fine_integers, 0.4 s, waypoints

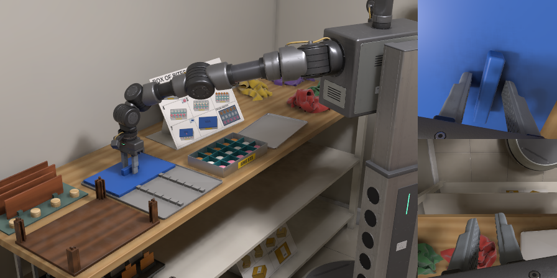R 381 -279 317, 1 0 -100, -62 78 0, 20. L 398 797 30, 0 0 -100, 90 43 0, 37. Camera -1438 1388 991, 82 -41 -41, -45 -89 -1
38098,-27926,31706,-10337,29592,18,1992,39843,79695,2957,16693,26601,-5,3702

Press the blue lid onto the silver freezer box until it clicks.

38088,-27949,31698,-10337,29591,22,1992,39862,79713,3001,16693,26568,34,2
